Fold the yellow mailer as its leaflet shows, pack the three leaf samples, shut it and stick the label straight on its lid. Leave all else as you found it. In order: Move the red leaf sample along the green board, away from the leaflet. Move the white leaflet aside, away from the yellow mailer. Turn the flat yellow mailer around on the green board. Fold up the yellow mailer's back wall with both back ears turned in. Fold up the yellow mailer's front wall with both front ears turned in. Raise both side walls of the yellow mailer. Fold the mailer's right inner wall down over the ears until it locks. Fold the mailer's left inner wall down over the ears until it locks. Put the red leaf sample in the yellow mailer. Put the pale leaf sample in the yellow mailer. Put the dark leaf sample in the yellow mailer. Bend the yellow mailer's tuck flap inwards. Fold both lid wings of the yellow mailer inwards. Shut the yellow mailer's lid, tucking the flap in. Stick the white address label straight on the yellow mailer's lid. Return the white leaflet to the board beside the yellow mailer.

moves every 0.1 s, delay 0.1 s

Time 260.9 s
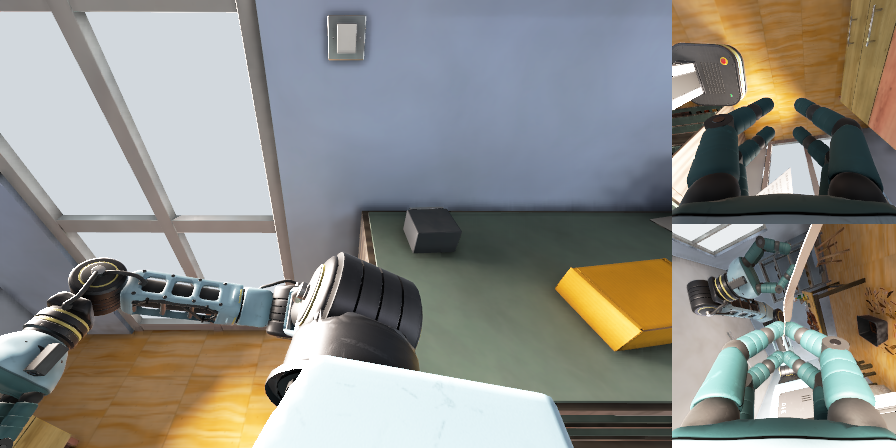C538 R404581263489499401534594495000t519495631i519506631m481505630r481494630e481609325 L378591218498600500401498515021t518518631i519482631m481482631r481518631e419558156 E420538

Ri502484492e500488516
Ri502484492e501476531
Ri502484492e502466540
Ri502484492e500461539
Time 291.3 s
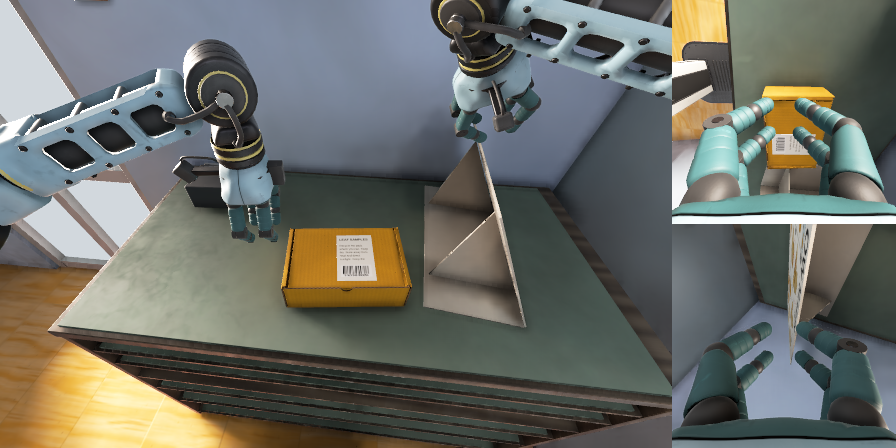C545 R561547355552576539415549520024t518480631i519520631m481520631r481479631e591520287 L470579328500600504497496600021t518519631i519482631m481482631r481518631e404543292 E500545

hold
hold
hold
hold
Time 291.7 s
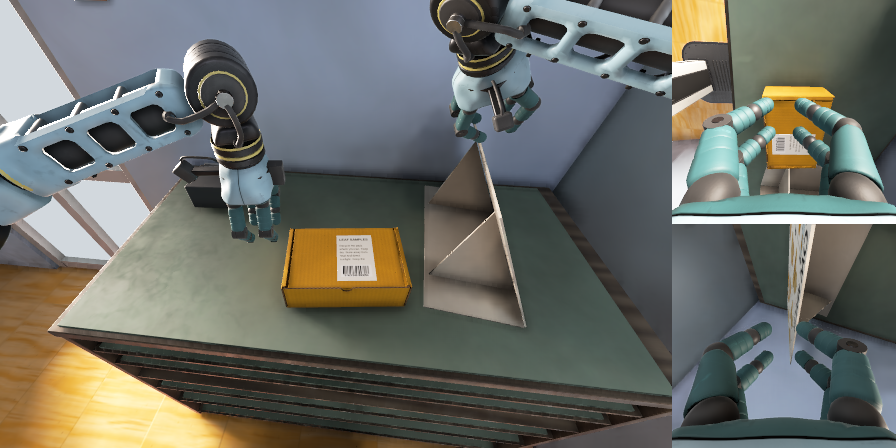C545 R561546355552576539415549520024t518480631i519520631m481520631r481479631e591520286 L470579328500600504497496600021t518519631i519482631m481482631r481518631e404543292 E500545

hold
hold
hold
hold
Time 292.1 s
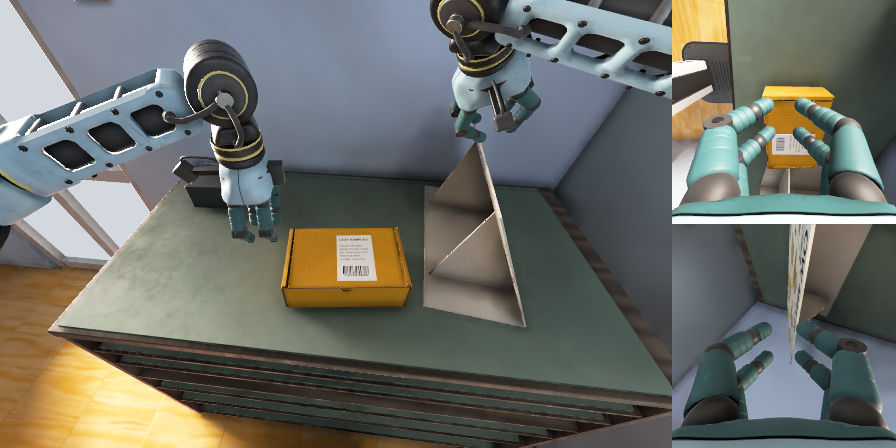C545 R561546355552576539415549520024t518480631i519520631m481520631r481479631e591520286 L470579328500600504497496600021t518519631i519482631m481482631r481518631e404543292 E500545

done
